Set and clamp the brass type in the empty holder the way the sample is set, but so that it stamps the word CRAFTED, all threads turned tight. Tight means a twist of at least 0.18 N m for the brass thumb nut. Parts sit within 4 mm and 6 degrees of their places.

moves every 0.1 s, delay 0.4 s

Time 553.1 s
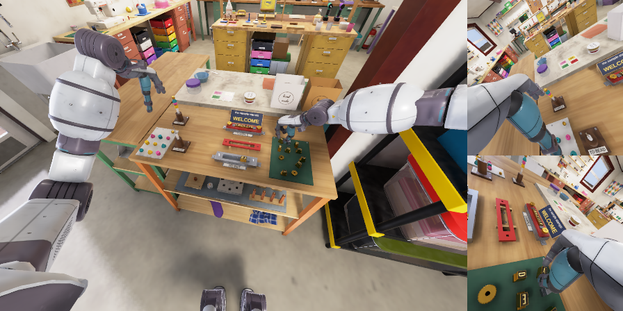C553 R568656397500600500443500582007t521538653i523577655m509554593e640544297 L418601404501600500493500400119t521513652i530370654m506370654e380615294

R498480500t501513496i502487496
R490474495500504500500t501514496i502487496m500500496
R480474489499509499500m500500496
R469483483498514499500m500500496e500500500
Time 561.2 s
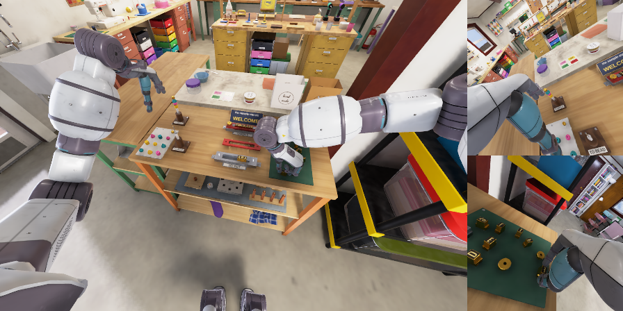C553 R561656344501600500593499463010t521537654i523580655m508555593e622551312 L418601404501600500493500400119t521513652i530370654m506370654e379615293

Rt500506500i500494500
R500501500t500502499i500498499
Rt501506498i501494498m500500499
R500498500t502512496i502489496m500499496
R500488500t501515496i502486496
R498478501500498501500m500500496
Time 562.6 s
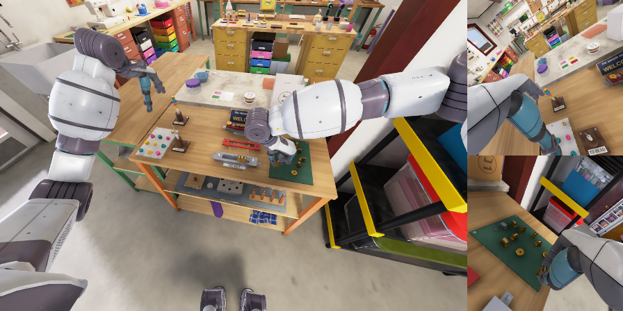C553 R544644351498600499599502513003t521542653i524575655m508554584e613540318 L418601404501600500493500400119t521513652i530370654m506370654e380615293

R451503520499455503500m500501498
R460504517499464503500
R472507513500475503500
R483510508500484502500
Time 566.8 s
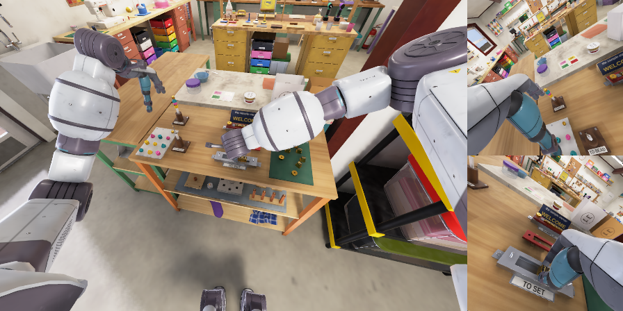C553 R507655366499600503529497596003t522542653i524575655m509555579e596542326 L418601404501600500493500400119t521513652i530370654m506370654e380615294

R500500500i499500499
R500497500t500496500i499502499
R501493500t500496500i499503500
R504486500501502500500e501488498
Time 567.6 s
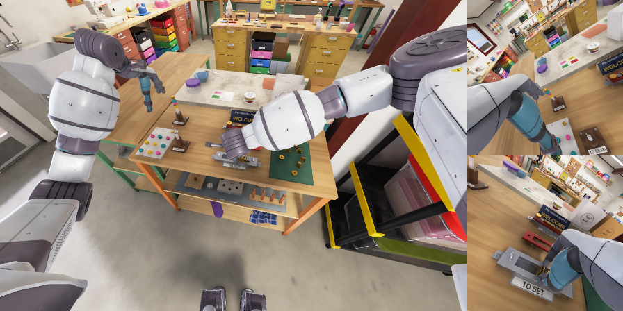C553 R507654366499600503529497596009t521538653i523579655m509555579e597541326 L418601404501600500493500400119t521513652i530370654m506370654e380614293

R564497500499536500500m500501505
R567501499499539500500m500500503e528506486
R567500499499539499500m500500503
R567499500499539499500
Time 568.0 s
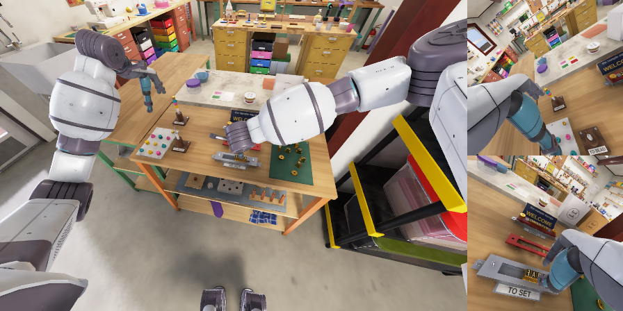C553 R520646366500600503552497585010t521536653i523580655m509554587e605537322 L418602404501600500493500400119t521513652i530370654m506370654e380615294

R568500499498539499500m500500502
R569501499498539499500
R567501499499538499500e527506481
R559502499499534499500e522505483
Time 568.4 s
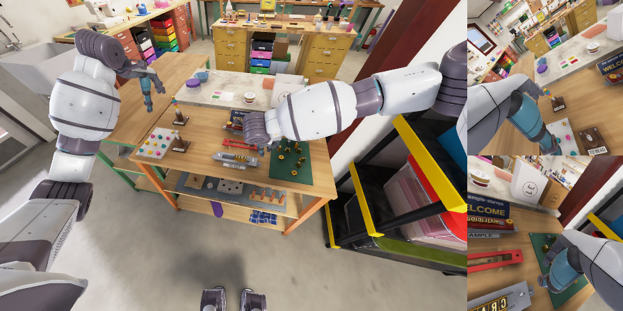C553 R548646366500600502589499545010t521536653i523580655m509554592e618540315 L418601404501600500493500400119t521513652i530370654m506370654e379615293

R547503499499528500500e517506486
R532506500500519500500
R520510499500512499500
R510507500
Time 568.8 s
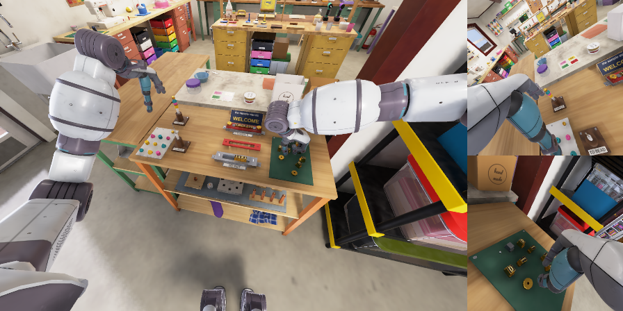C553 R573646364500600501600500497010t521536653i523580655m509554593e628543308 L418601404501600500493500400119t521513652i530370654m506370654e379615293

hold
hold
hold
hold
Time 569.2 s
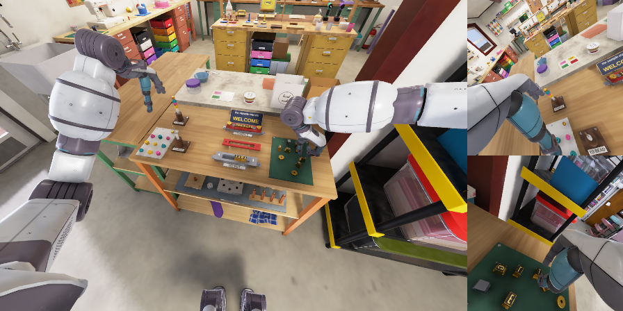C553 R588649364500600500594500465010t521536653i523580655m509554593e634546303 L418601404501600500493500400119t521513652i530370654m506370654e379615294

R500504500500499500500
R500509500500497500500
R499512499500497500500
R499512499500498500500
R500511500
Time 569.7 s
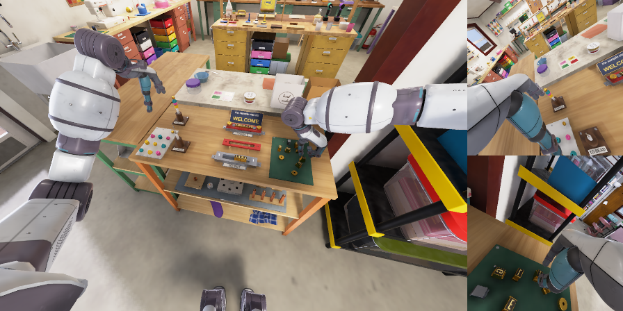C553 R589649364500600500594500465010t521536653i523580655m509554593e634546303 L418601404501600500493500400119t521513652i530370654m506370654e380615294

R500508500
R500504500
hold
hold
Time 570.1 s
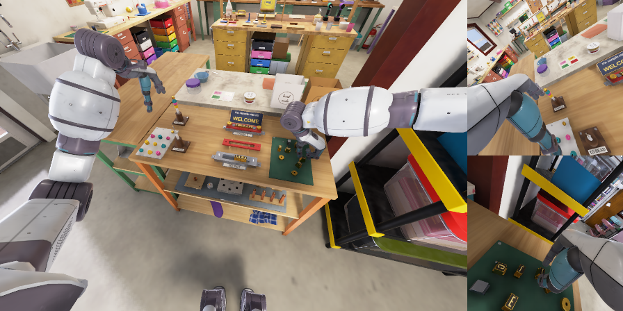C553 R588654364500600500595500469010t521536653i523580655m509554593e633548304 L418601404501600500493500400119t521513652i530370654m506370654e380615293

hold
hold
hold
hold
hold
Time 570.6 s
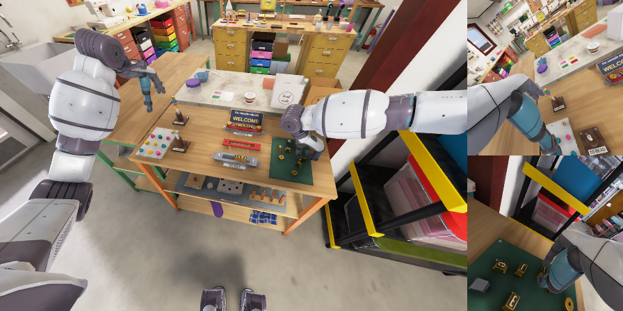C553 R588656364500600500595500469010t521536653i523580655m509554593e633549304 L418601404501600500493500400119t521513652i530370654m506370654e380615293

R499500500t500503500i500496500
Rt500505500i501495500
R500501500i501494500
Rt500499500i500497500
Rt501504498i501495498m500500499
R500499500t501510497i501490496m500500496
R500490500t501515496i502487496
R498479500500499500500m500500496
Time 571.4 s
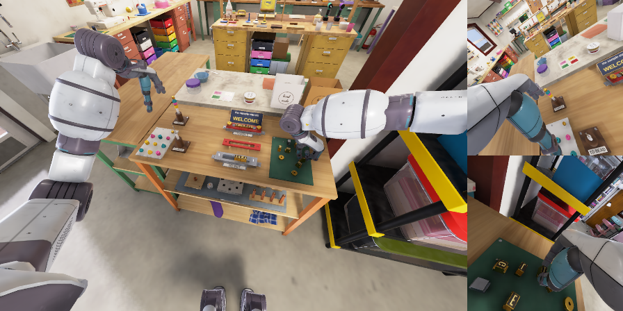C553 R588656364500600500595500469005t521539653i524576655m509554593e633549304 L418601404501600500493500400119t521513652i530370654m506370654e380615294

R487472501500493501500i502488496m500500496
R474473501500486501500t502512497m500500496
R457481502500477501500m500500496e485484512
R443492503500469501500e478488518
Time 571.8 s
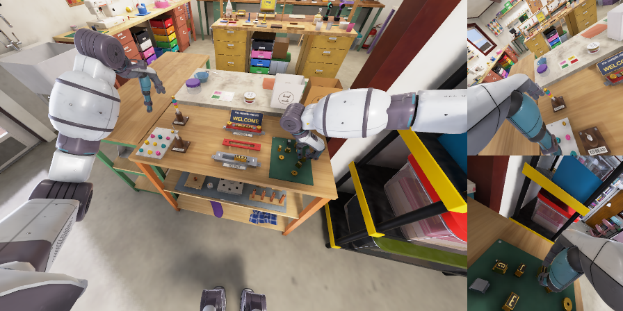C553 R588653363500600500595500469004t521540653i524574655m509554589e633548303 L418601404501600500493500400119t521513652i530370654m506370654e379615293

R436498503500466502500m500500496e474492520
R436501503499466502500e475495519
R437499503499465502500m500500496e474494518
R438500502499465502500e474495517
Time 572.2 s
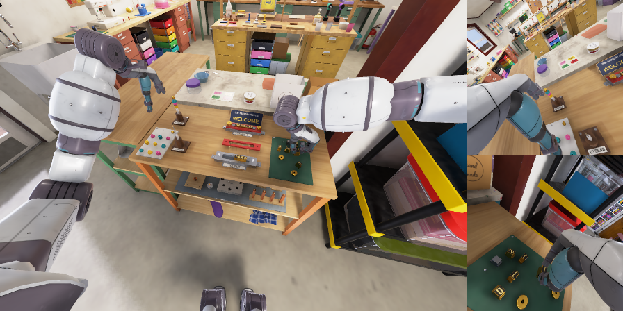C553 R574644365499600500600501495004t521540653i524574654m509555584e631542306 L418601404501600500493500400119t521513652i530370654m506370654e379615294

R437499503500466503500t503513496m500501498e475494515
R436500504499466503500e473495515
R436500504499465502500e473495514
R438501503499466502500e474497513
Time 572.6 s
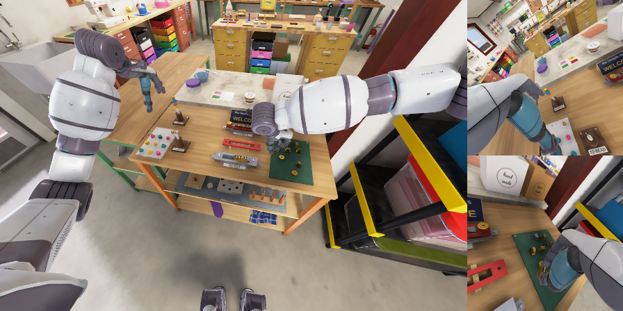C553 R544644366498600497586503550004t521540653i524574654m509555580e616539316 L418601404501600500493500400119t521513652i530370654m506370654e379615293

R446502503499470502500e478499510
R457505503499476502500e482502508
R471508502500484502500e488504505
R483511501500491502500
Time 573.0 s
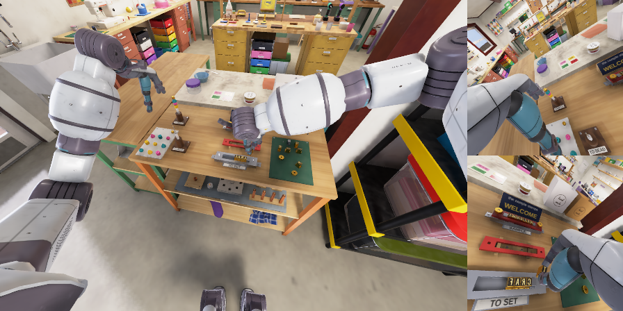C553 R517644368498600494551506586004t522541653i524574655m509556579e604536323 L418601404501600500493500400119t521513652i530370654m506370654e380614293

R492507501500496502500
R498503501
hold
hold
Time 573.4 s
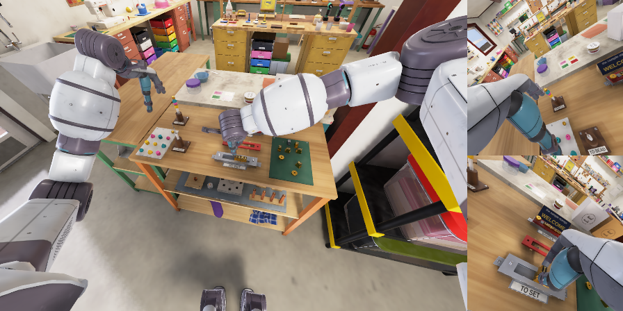C553 R503647369499600492527507596004t522541653i524574655m509556579e597538326 L418601404501600500493500400119t521513652i530370654m506370654e380615294

hold
R500502499
R500504499
R500506499501501500500
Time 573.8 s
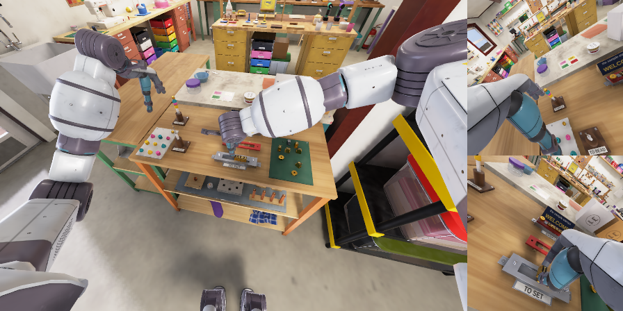C553 R503648369498600492526508596004t522541653i524574655m509556579e597539326 L418601404501600500493500400119t521513652i530370654m506370654e379615294

R500506499
R500506499
R500505500
R500504500
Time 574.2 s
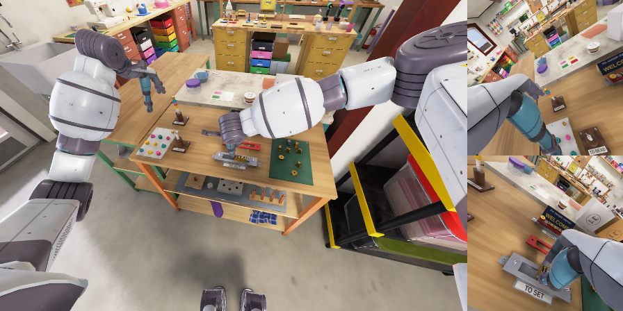C553 R503649369498600493526507596004t522541653i524574655m509556579e597540326 L418602404501600500493500400119t521513652i530370654m506370654e380615293

R500504500
R500503500
R500502500
R500501501
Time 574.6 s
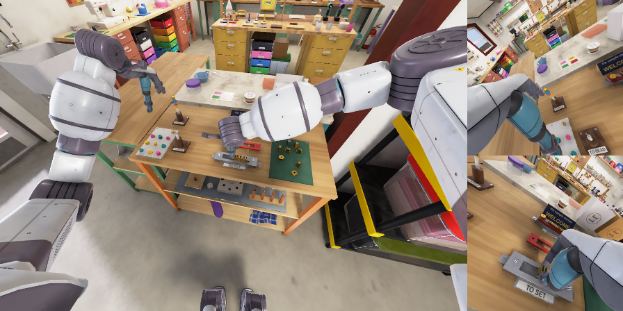C553 R503652368498600493527507596004t522541653i524574655m509556579e596541326 L418601404501600500493500400119t521513652i530370654m506370654e380615294

R500501501
R500502500501500500500
R500503499503500500500
R501504498505500499500
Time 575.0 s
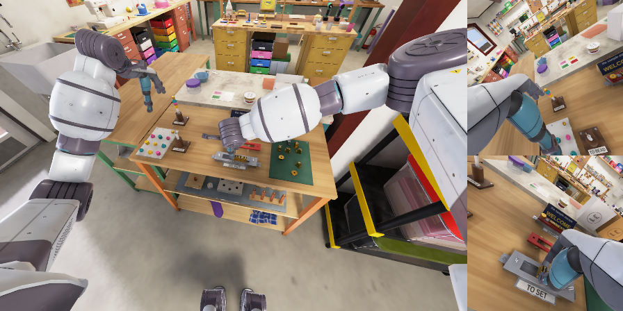C553 R503653369498600493527507596004t522541653i524574655m509556579e596542326 L418601404501600500493500400119t521513652i530370654m506370654e380615293

R501505497506500499500
R500505497506500499500
R500504498505500499500
hold
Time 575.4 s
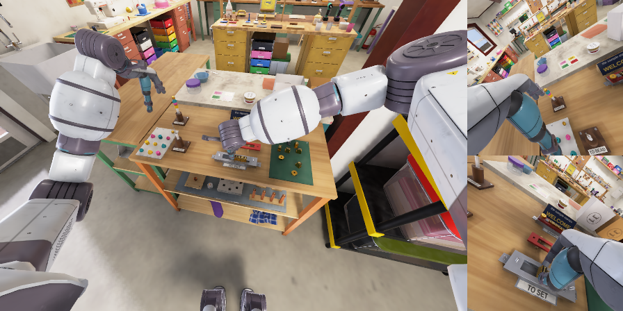C553 R503654369498600496527504596004t522540653i524574654m509556579e596543327 L418601404501600500493500400119t521513652i530370654m506370654e380615294

hold
hold
R500500500t501508498i501493498
R500501500t500501500i500499500
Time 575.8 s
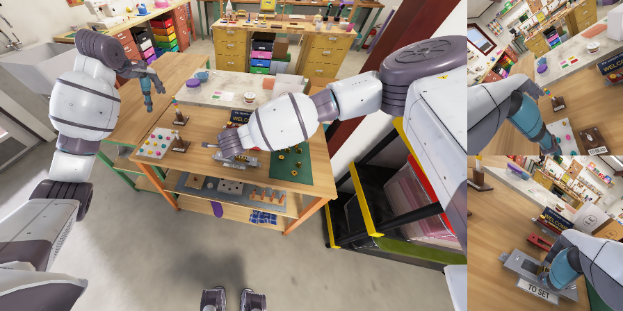C553 R503656368500600504527497596004t522540653i524574654m509556579e595545327 L418601404501600500493500400119t521513652i530370654m506370654e380615293

Rt500499500i500501500
R500500500
R500499500t500499500
R500498500t500499500i500501500
R500496500t501499500
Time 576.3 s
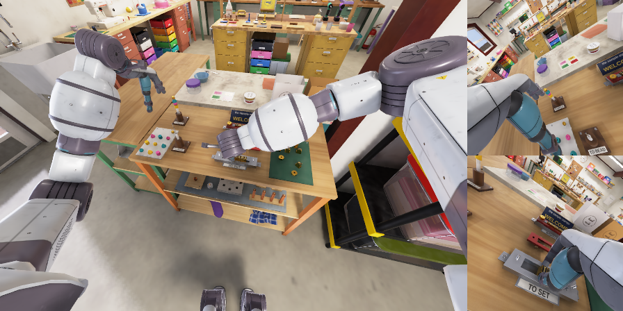C553 R503656368500600504527497596005t521540653i524576655m509556579e594545327 L418601404501600500493500400119t521513652i530370654m506370654e380615294

R501493500500501500500
R503487501500505500500t500499500
R505482501500511500500i500501500m500499506
R510483503499522500500i499502500m500499505e493495503
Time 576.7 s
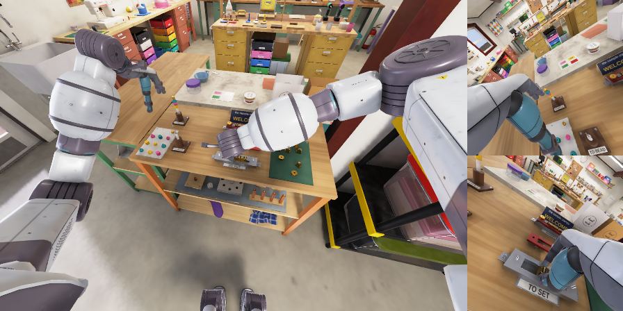C553 R503655368500600504527497596007t521538653i524577655m509556579e594545327 L418602404501600500493500400119t521513652i530370654m506370654e380615293

R516489503499533499500m500499509e488502505
R521493505499542499500e486511505
R524495506499548499500m500501505e485517505
R525498505499551499500m500500503e487517504
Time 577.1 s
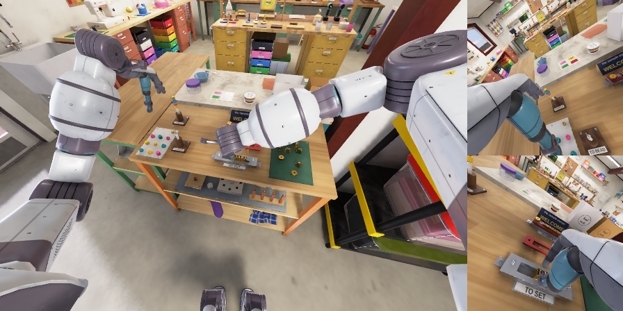C553 R504650368500600504534496594008t522537653i524578655m509555580e595543327 L418601404501600500493500400119t521513652i530370654m506370654e379615294

R525501504499552499500m500500503e482503506
R525500505499552498500e479485506
R526500506499551498500m500500502e482483505
R525499506500551499500e495497501
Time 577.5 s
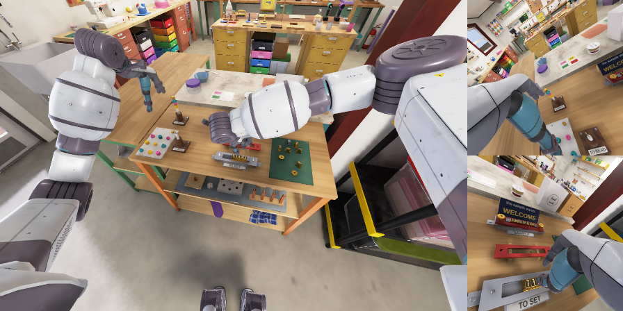C553 R513646370501600502580498560009t522537653i523579655m509554589e591546328 L418601404501600500493500400119t521513652i530370654m506370654e380614294

R526500505499552499500e506509498
R527501505499552500500e509505498
R527500506500551500500e515504496
R526500506500551500500e524510492
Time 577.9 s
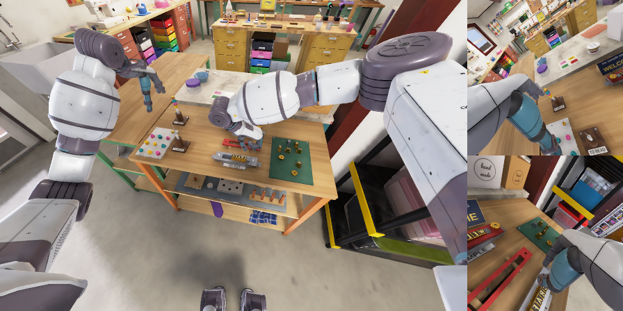C553 R525646372502600501598498479009t522537653i523579655m509554592e585544330 L418601404501600500493500400119t521513652i530370654m506370654e380614293

R526500505499551500500e530513489
R526501505500552500500e535512486
R527501505500552500500e541510483
R527501505500551501500e547511478
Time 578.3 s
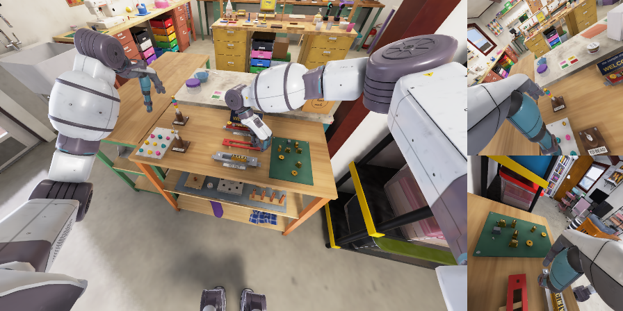C553 R534646373502600500564499423009t522537653i523579655m509554593e589545329 L418601404501600500493500400119t521513652i530370654m506370654e379615293

R527502505500551501500e551513472
R527499505501552500500
R527499505501552500500
R526502504501551501500
